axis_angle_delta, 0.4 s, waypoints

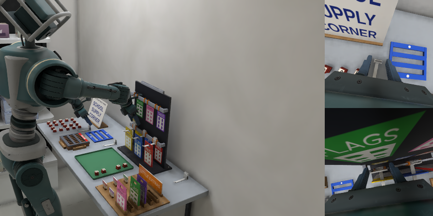R 586 72 181, 46 0 -89, 0 -100 0, 57. L 470 459 49, 50 -3 -87, -7 -100 0, 40. Base. Camera -289 -1354 866, 56 76 -34, 82 -57 7

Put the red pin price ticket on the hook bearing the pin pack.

right position: -3.2 -0.4 2.3; rotation: 0.22 0.87 -0.45 0.1
base: 0.0 0.0 0.0
